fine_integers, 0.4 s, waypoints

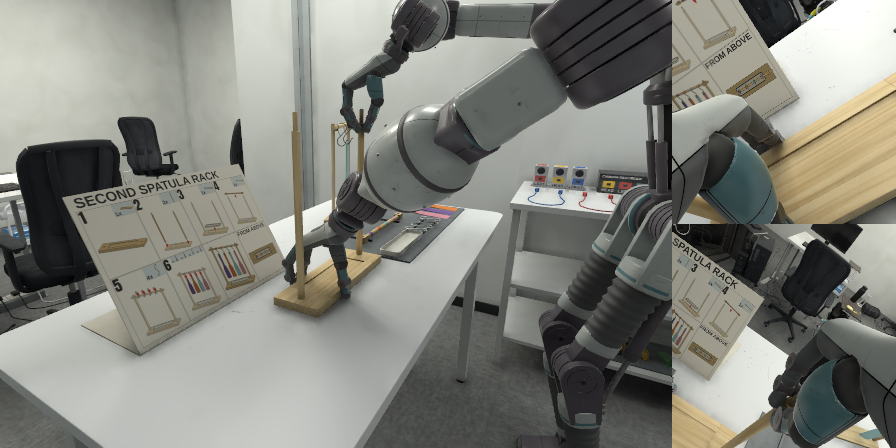R 631 132 361, -1 2 -100, 99 -16 -2, 2, tips 22 47 152, 33 64 153, 9 74 155. L 682 327 20, 1 -1 -100, -97 23 -1, 108, tips 22 7 153, 30 -123 156, 6 -119 155. Base. Camera 420 1089 420, 27 -91 -30, -96 -28 -1
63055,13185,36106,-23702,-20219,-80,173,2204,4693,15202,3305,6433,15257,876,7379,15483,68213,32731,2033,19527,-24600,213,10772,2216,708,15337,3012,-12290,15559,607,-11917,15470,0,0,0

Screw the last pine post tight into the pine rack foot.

63087,13068,35929,-30053,-8962,38,0,1907,5558,14908,3190,6280,15235,872,6347,15111,68109,32957,1508,19515,-24512,-9,9203,2049,-1239,15616,2916,-11764,15667,542,-11273,15543,-6,31,7
